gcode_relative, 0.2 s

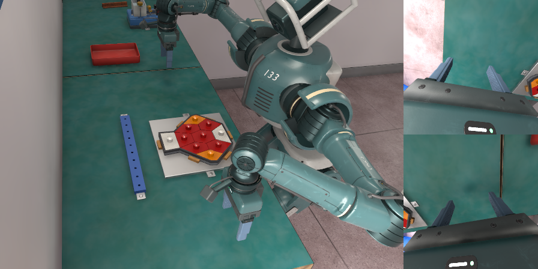R 328 -376 107, 0 1 -100, 3 -100 -1, 80. L 330 387 110, 0 0 -100, 2 -100 0, 80. Base. Camera 588 813 762, -26 -72 -64, -96 28 8

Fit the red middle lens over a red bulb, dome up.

T1 G91 G1 X0.6 Y-4.8 Z0.1 A-0.1 B0.2 C-0.7 S79.7
